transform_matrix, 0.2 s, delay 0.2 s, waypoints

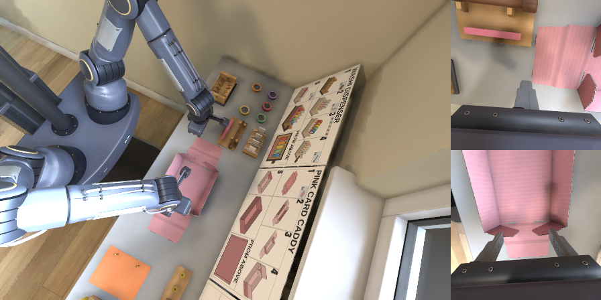R 471 -91 837, 0 2 -100, 100 2 0, 84. L 424 206 811, 0 5 -100, -1 -100 -5, 0. Base. Camera 604 -171 1684, -7 37 -93, 91 41 9
right matrix: -0.018 1.000 0.003 0.471 1.000 0.018 0.016 -0.091 0.016 0.004 -1.000 0.837; gripper: 0.084
left matrix: 1.000 -0.009 0.002 0.424 -0.010 -0.999 0.051 0.206 0.002 -0.051 -0.999 0.811; gripper: 0.000
base: 0.000 0.000 0.000

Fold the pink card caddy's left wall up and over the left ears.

right matrix: -0.018 1.000 -0.001 0.472 1.000 0.018 0.002 -0.092 0.002 -0.001 -1.000 0.824; gripper: 0.061
left matrix: 1.000 0.010 -0.002 0.422 0.010 -0.999 0.051 0.210 -0.001 -0.051 -0.999 0.795
base: 0.000 0.000 0.001
